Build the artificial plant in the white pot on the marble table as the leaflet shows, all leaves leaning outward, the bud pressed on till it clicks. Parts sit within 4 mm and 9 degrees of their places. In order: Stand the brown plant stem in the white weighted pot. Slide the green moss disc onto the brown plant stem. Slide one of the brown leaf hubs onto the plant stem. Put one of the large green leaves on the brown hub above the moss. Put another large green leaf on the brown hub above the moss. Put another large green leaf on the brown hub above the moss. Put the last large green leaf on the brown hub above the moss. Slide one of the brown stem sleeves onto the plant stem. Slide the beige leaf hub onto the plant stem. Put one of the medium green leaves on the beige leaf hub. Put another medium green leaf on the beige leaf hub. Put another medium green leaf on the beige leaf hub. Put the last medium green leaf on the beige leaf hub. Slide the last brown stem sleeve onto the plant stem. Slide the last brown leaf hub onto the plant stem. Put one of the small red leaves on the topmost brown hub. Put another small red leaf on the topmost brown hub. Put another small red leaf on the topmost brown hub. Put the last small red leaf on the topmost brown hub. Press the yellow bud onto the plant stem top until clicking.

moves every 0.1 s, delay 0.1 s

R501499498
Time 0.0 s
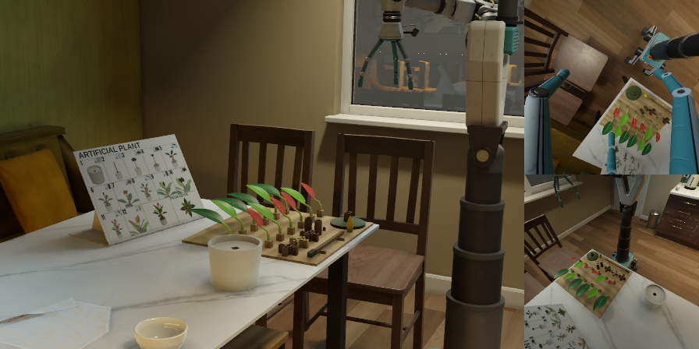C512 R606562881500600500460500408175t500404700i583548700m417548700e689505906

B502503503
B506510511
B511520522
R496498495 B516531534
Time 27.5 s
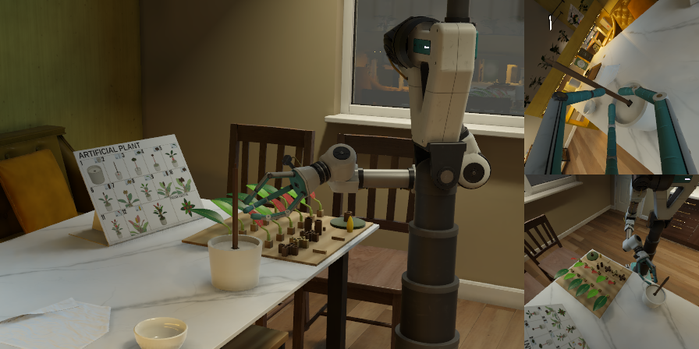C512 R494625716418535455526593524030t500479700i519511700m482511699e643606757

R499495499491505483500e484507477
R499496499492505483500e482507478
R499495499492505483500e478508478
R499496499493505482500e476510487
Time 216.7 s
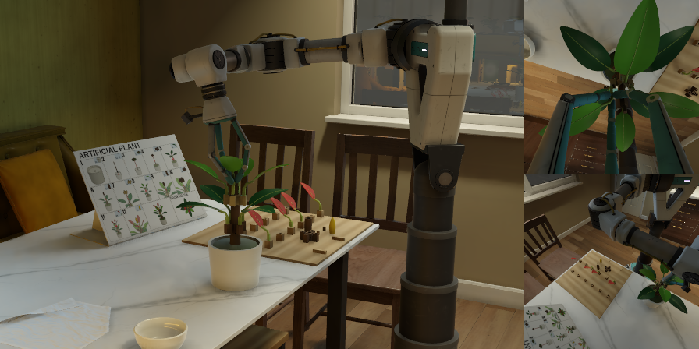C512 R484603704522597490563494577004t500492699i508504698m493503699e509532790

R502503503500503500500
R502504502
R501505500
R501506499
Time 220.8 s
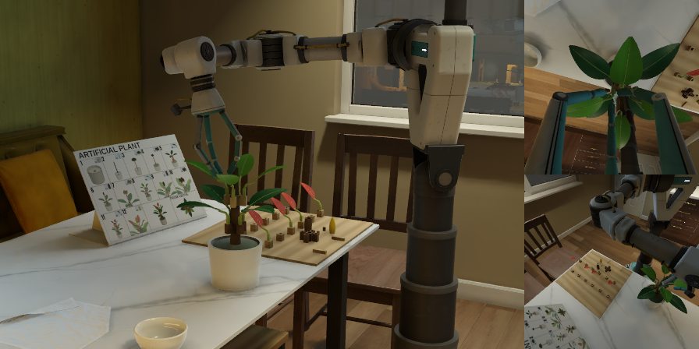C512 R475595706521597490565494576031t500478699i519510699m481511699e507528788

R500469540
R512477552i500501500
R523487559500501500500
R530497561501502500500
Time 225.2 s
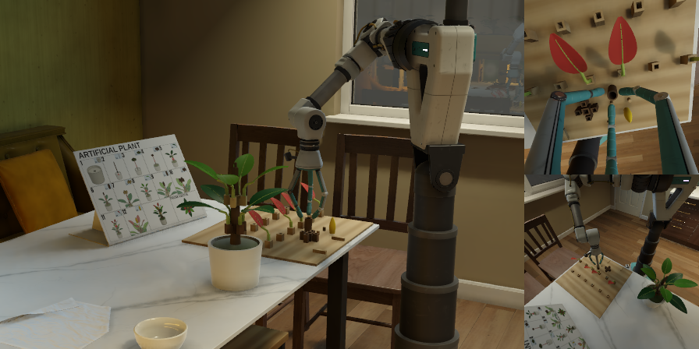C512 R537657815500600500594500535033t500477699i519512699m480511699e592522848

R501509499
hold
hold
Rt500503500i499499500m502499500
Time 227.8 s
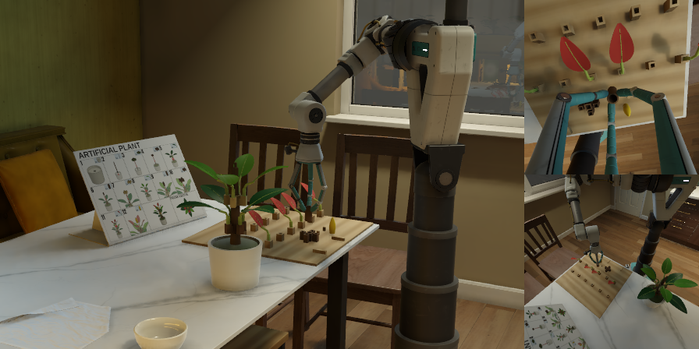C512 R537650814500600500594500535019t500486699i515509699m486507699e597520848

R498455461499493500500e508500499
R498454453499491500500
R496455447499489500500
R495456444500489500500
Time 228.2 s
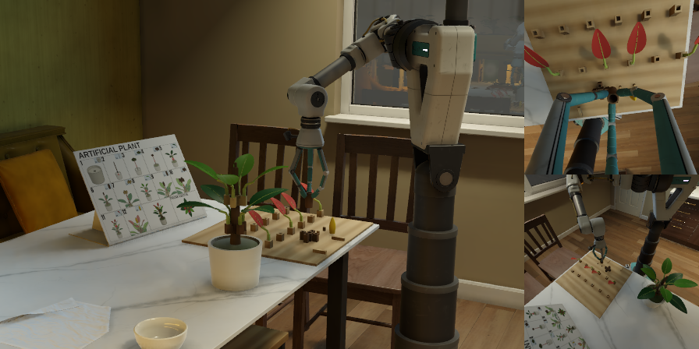C512 R536634801499600499590501543019t500486699i515509699m487508698e599519848

R493458443500489500500
R491459442500490500500
R489461442500490499500
R486462442499490499500i490496497m508496498
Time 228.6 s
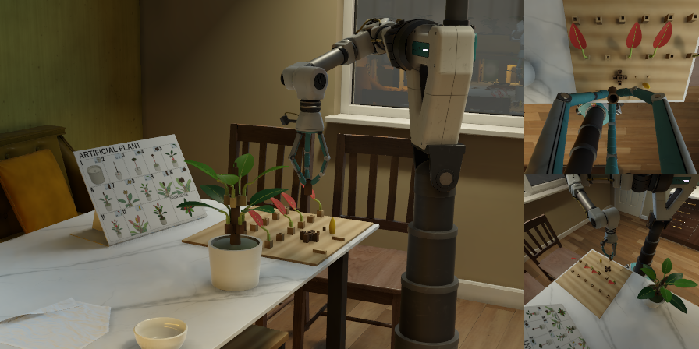C512 R534621784499600499585501553019t500486699i515509699m487508698e591521848

R483463443499489500500
R481463443499489500500
R478463443500489500500e430505478
R474464444500490500500e429500471
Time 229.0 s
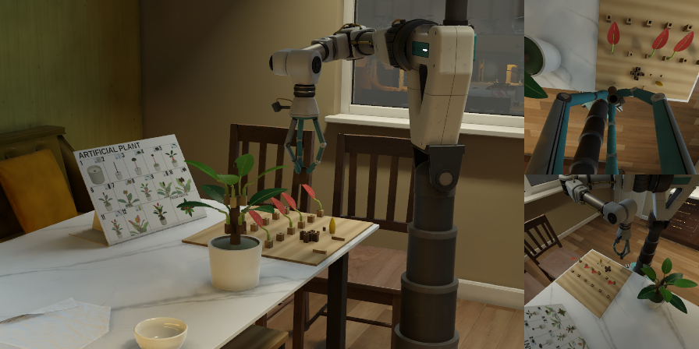C512 R529609765500600499577501564019t500487699i515509699m486508699e569526844

R471465446500490500500
R469466447500490500500
R466467448499490500500
R464468450499490501500
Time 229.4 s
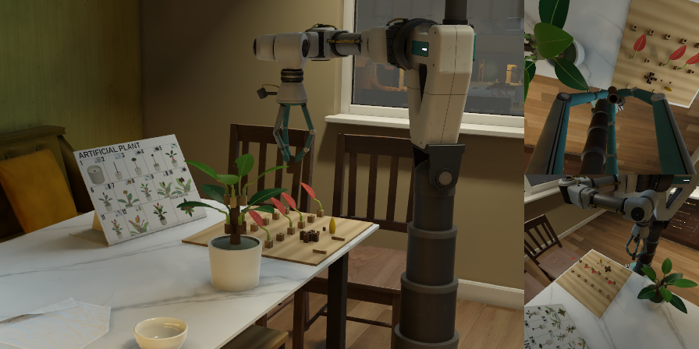C512 R519597747500600499569501572019t500487699i515509699m486508699e543526832

R460469452499489501500
R458470453500489501500
R455471454500489501500
R454473456500490501500e466487459
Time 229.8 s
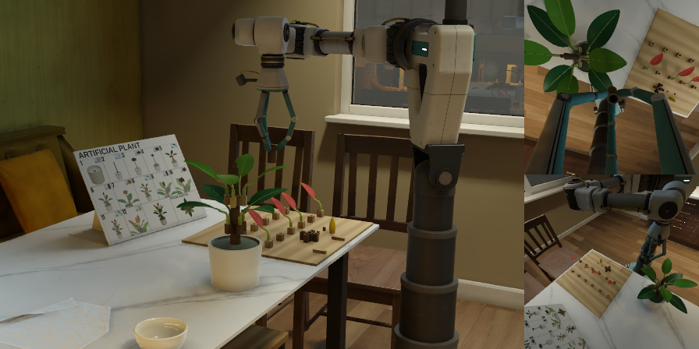C512 R506586730500600498559501581019t500487699i515509699m486508699e525524817

R455477460499490501500e473488462
R459481464499491501500e478488466
R467488471499493501500m509497497e483494471
R475495477
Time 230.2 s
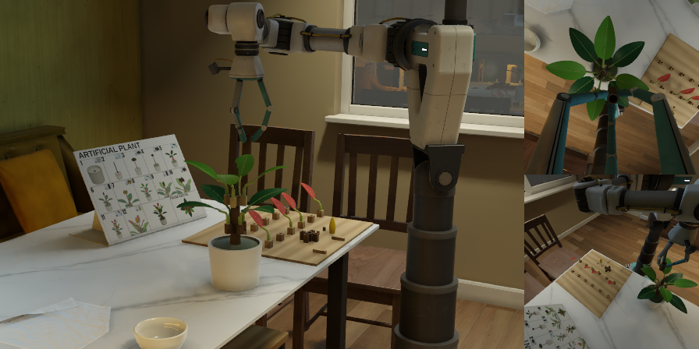C512 R490579716500600498549502587019t500487699i515509699m486508699e514519801

R488504486500498501500
R498510493
R504511497
R505508499
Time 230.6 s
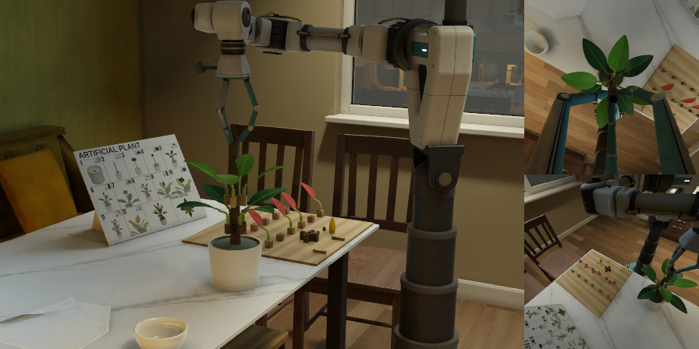C512 R484579710500600498546502589019t500487699i515509699m486508699e511520795

hold
hold
hold
hold
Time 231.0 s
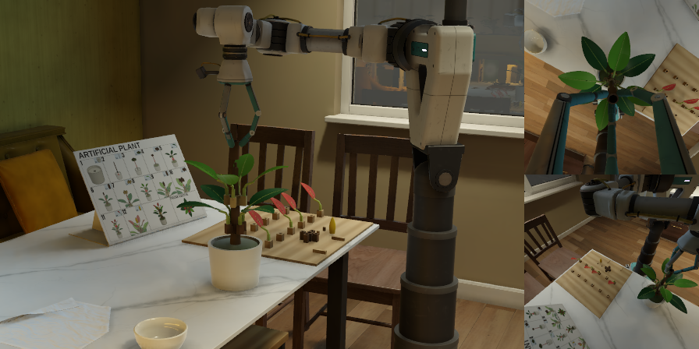C512 R484581710500600498546502589019t500487699i515509699m486508699e511520796

hold
hold
R502499499
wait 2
R502500499
R503502498501500500500
R503504497502500500500
R503505497
R502506498
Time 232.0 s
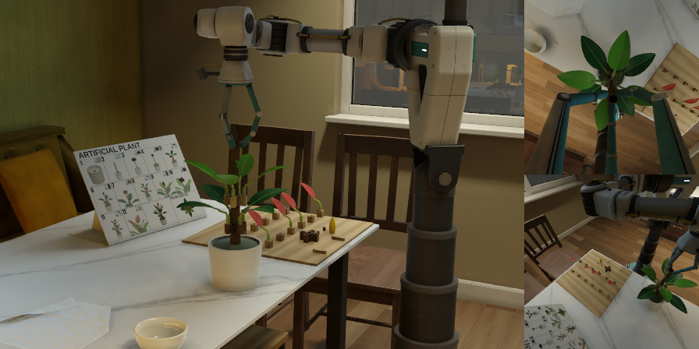C512 R485582710500600498546502589019t500487699i515509699m486508699e510521795

R502506499
R502506499
R501506499
R501506499t500504499m510498497
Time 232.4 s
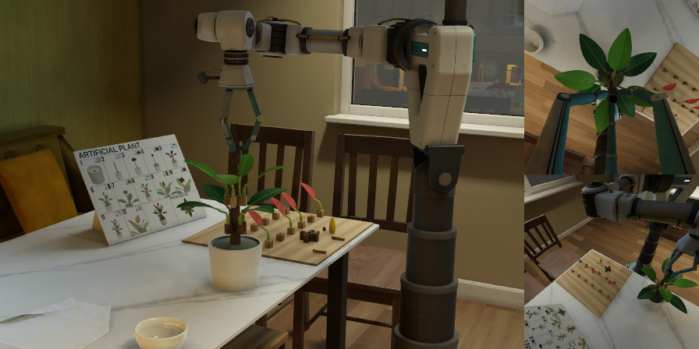C512 R485584710500600499546501589019t500487699i515509699m486508699e510522795

R501506499
R501506499
R501506499
R501504499
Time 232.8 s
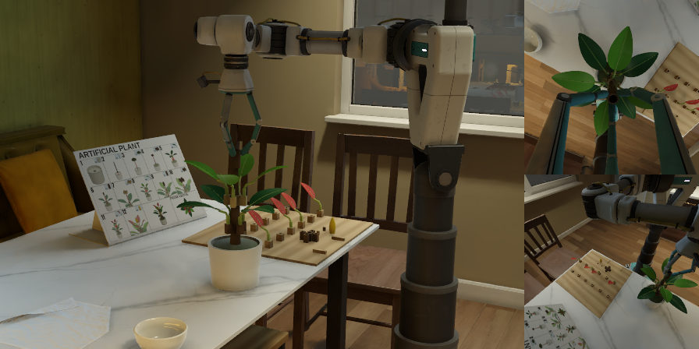C512 R485587710500600499546501589019t500487699i515509699m487509699e510523795

hold
hold
R502499499
Rm509496497
hold
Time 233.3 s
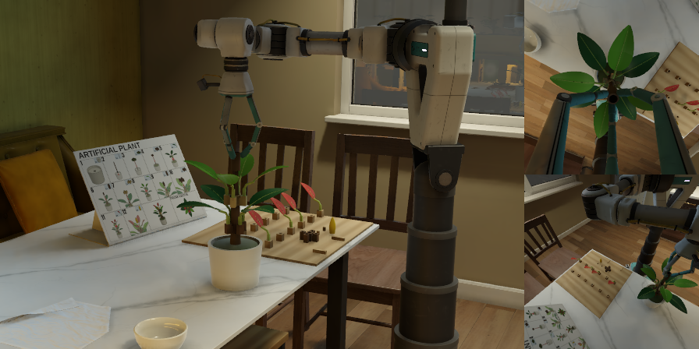C512 R485588710500600499546501589019t500487699i515509699m487509699e510523795

hold
R501506498
R501514498
R502522497
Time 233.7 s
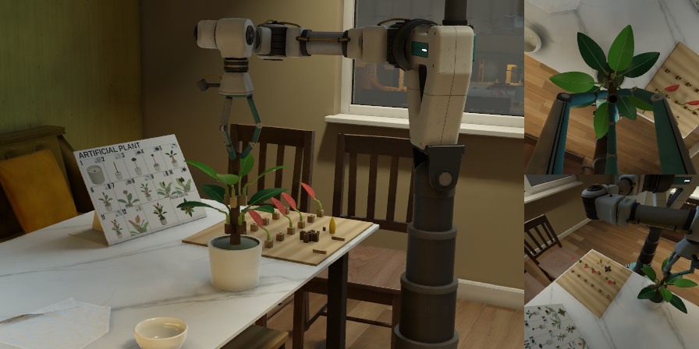C512 R485589710500600499546501589019t500487699i515509699m487509699e510524795

R501525497500499500500
R502526497
R501525498t500503499i490497496
R501522498
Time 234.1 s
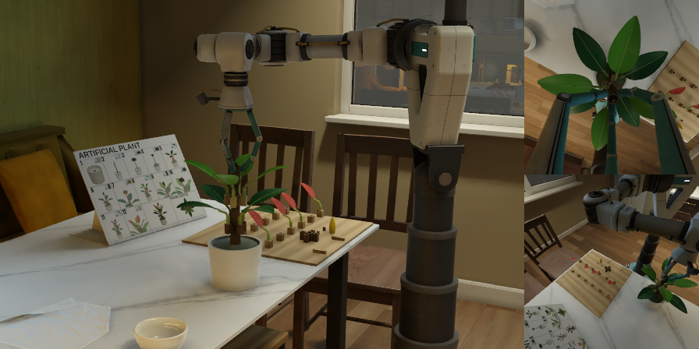C512 R485599709500600499545501589019t500486699i515509699m486508699e510529794

R501518499
R502511499
hold
hold
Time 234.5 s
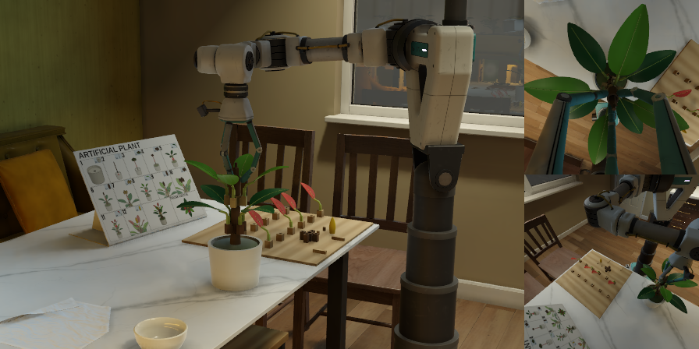C512 R485604709500600499545501589019t500486699i515509698m486508699e510531794

hold
Ri493497498m507498498
Rt500501500i498499500m502499500
Rt500499500i501500500m499500500
Rt500498500i501501500m499501500
Rt500498500i501501500m498501500
Rt500498500i501501500
Rm499501500
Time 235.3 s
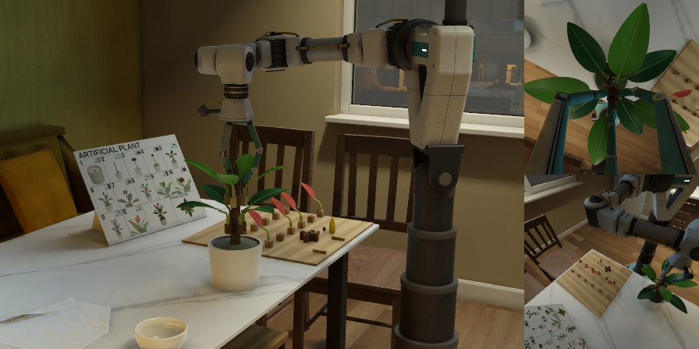C512 R485604709500600499545501589023t500484699i516510699m484509699e510531794

Rt500497500i501500500
R501498499t500497500m499501500
R501493500
R501486501
R501478501t500499500
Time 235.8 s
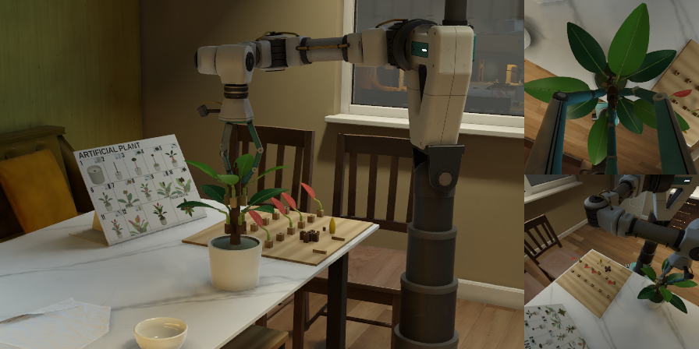C512 R485604709500600499545501589027t500480699i517511699m483510699e510531794

R501473500t500496500i503501500m497502500
R502468499t500491500i508504500m492504500
R503467501t500487500i511506500m489506500
R508470508m491505500
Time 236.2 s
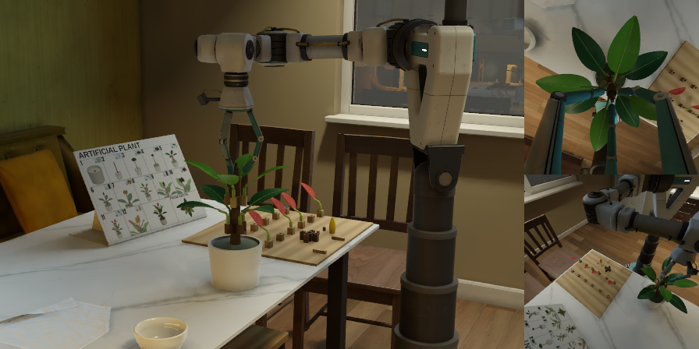C512 R485594709500600499545501589039t500474699i522513699m478513699e510526795

R514475519e511487520
R523482532
R530490544
R536499552500501500500
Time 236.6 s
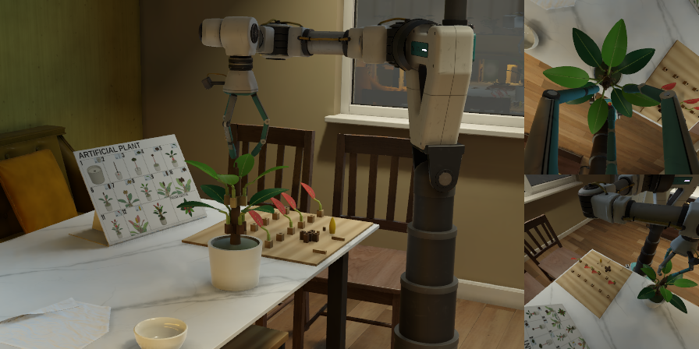C512 R490587717500600499545501589054t500466699i529517699m471517699e516523804

R538507555500502500500
R538515555500504499500
R537521553501505499500
R536528551501506499500
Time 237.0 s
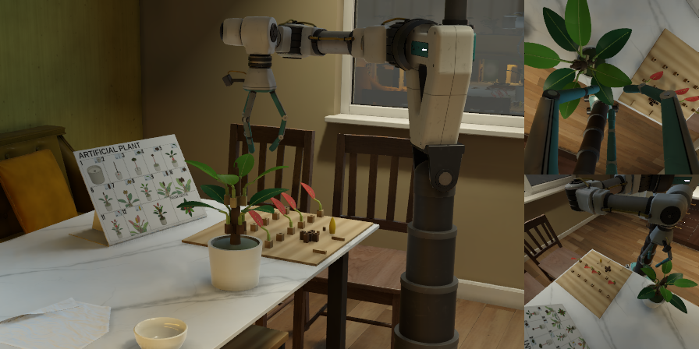C512 R501589733499600499547502588054t500466699i529517699m471517699e527524819

R535532549501505500500
R534537547501506499500
R533540546500506500500
R531544544500506500500
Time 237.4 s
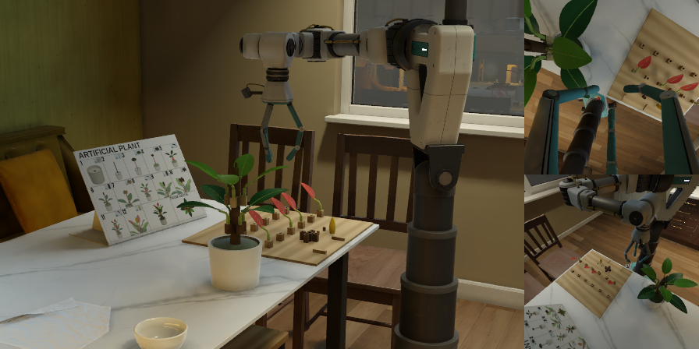C512 R514601753500600499553501585054t500466699i529517699m471517699e551528836

R530546543500505500500
R529548541501505500500
R528550540501505500500
R527552538501506500500
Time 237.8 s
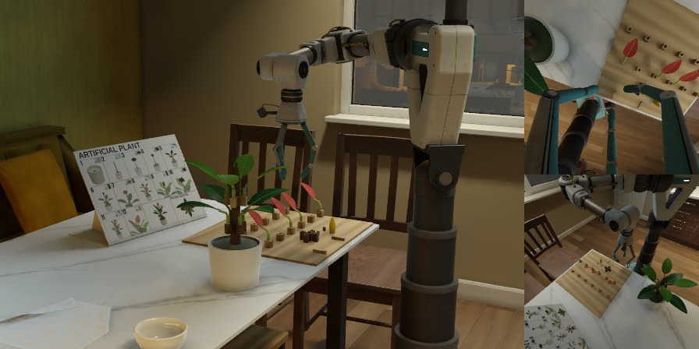C512 R523617768500600499559501581054t500466699i529517699m471517699e569527844

R526553537501506500500
R525554536500506500500
R524554534500506500500
R522552530500505500500
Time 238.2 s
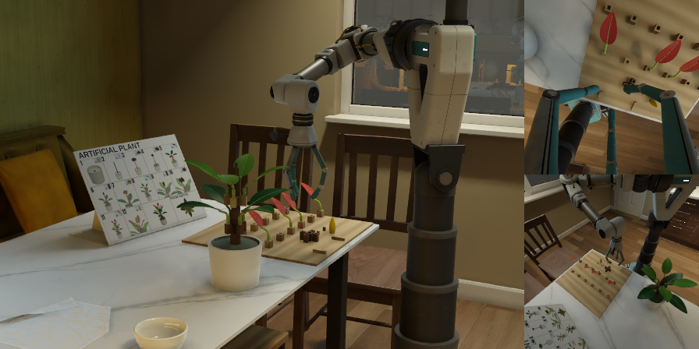C512 R532636781500600500564500577054t500466699i529517699m471517699e580526847

R519548525501504500500
R514540519
R510530513
R506517507
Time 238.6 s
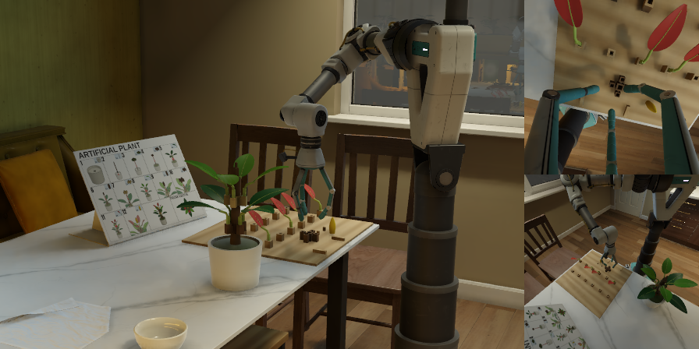C512 R537652790500600500568500574054t500466699i529517699m471517699e580527847

hold
hold
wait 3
R500499499
hold
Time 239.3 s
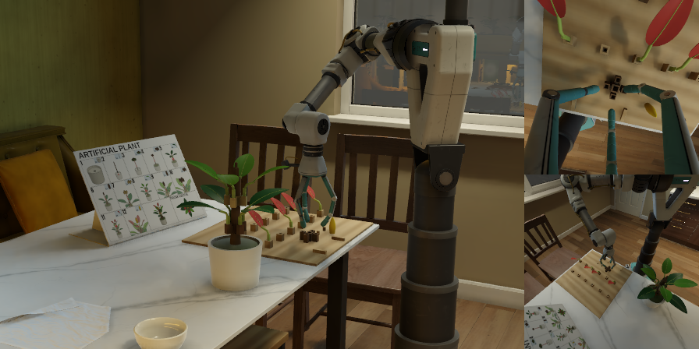C512 R538656791500600500568500574054t500466699i529517699m471517699e580527847

R500499499
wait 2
R500505499
R500512500
R500519500499501500500
R500521500
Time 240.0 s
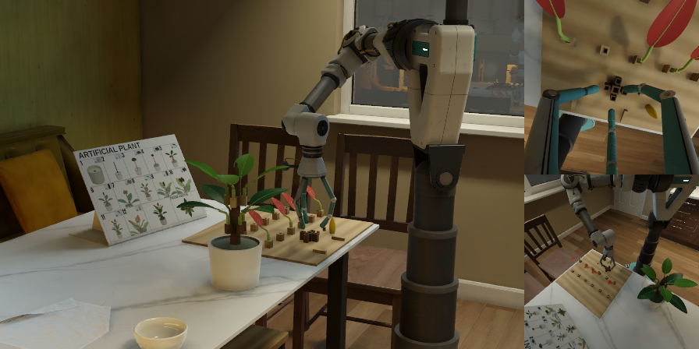C512 R538658792500600500568500574054t500466699i529517699m471517699e578529846

R501519499
R501516499
hold
hold
